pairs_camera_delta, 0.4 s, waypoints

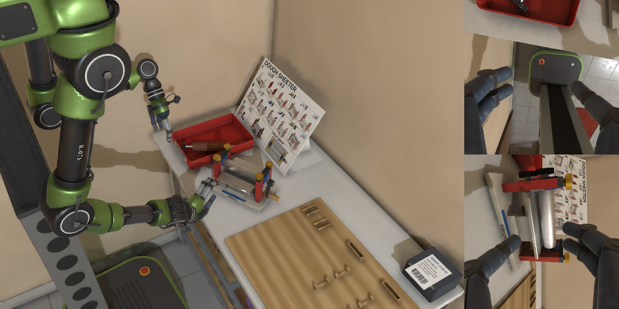R -65 125 1491, 52 -45 72, 9 -81 -57, 50, tips 0 -34 145, 12 33 146, -12 33 147. L -252 -83 1586, 1 73 69, 55 57 -61, 69, tips 0 44 145, 12 -43 146, -12 -42 146. Base. Camera 1223, 0 -73 -69

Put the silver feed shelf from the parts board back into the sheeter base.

done
